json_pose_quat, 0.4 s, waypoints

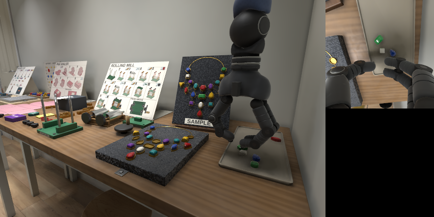R -143 -788 47, 0 0 -100, -96 -26 0, 19, tips 0 -22 159, 15 20 160, -15 19 160. Base. Camera -388 -424 228, 84 -50 -23, -51 -86 -1
{"arm": {"position": [-0.143, -0.788, 0.047], "rotation": [0.001, -0.794, 0.607, 0.003], "gripper": 0.019, "thumb": [0.000, -0.022, 0.159], "index": [0.015, 0.020, 0.160], "middle": [-0.015, 0.019, 0.160]}, "base": [0.000, 0.000, 0.000]}

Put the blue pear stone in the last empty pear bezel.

{"arm": {"position": [-0.169, -0.818, 0.040], "rotation": [-0.001, -0.926, 0.377, 0.003], "middle": [-0.015, 0.020, 0.160]}}
